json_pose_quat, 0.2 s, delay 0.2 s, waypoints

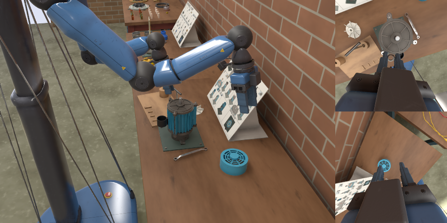R 652 -334 366, 17 -19 -97, -74 -67 0, 46. L 444 38 242, 22 -12 -97, -48 -88 0, 21. Base. Camera 284 -1138 906, 11 83 -55, 99 -14 -2
{"right": {"position": [0.652, -0.334, 0.366], "rotation": [0.055, 0.906, -0.402, 0.119], "gripper": 0.046}, "left": {"position": [0.444, 0.038, 0.242], "rotation": [0.031, 0.961, -0.247, 0.120], "gripper": 0.021}, "base": [0.000, 0.000, 0.000]}

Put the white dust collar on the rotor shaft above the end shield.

{"right": {"position": [0.652, -0.333, 0.365], "rotation": [0.052, 0.905, -0.406, 0.114]}, "left": {"position": [0.484, 0.006, 0.258], "rotation": [0.036, 0.960, -0.249, 0.121], "gripper": 0.018}, "base": [0.000, 0.000, 0.001]}
